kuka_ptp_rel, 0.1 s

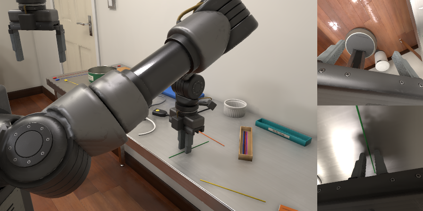R joints -50 136 25 100 -52 22 6, 509 -454 17, 0 0 -100, -75 -66 0, 20. L joints 152 -13 -124 78 -49 69 -172, 454 -59 308, 0 0 -100, 0 -100 0, 110. Torso joints 574. Camera -246 -455 484, 91 10 -40, 11 -99 0

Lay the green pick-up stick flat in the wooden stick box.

R: PTP_REL {A1 -0.20, A2 0.02, A3 -0.01, A4 -0.11, A5 0.13, A6 -0.06, A7 -0.02}
L: PTP_REL {A1 -0.03, A2 -0.04, A3 -0.06, A4 -0.08, A5 0.02, A6 0.04, A7 -0.03}
